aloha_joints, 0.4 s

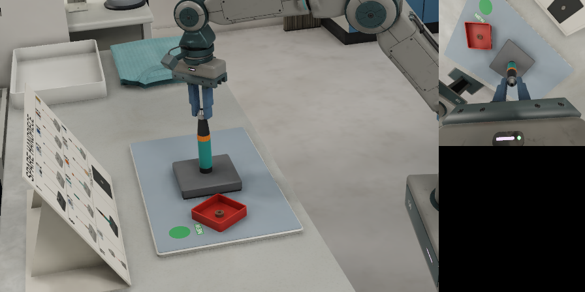R joints -8 32 -24 71 12 79 108, 633 -65 186, 0 -1 -100, 84 -54 0, 21. Torso joints 406. Base. Camera 529 1364 852, 4 -88 -47, -100 -2 -5
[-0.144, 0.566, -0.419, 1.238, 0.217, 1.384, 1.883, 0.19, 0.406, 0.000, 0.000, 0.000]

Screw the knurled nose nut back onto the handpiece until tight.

[-0.248, 0.599, -0.603, 1.240, 0.327, 1.404, 2.709, 0.00, 0.406, 0.000, 0.000, 0.000]
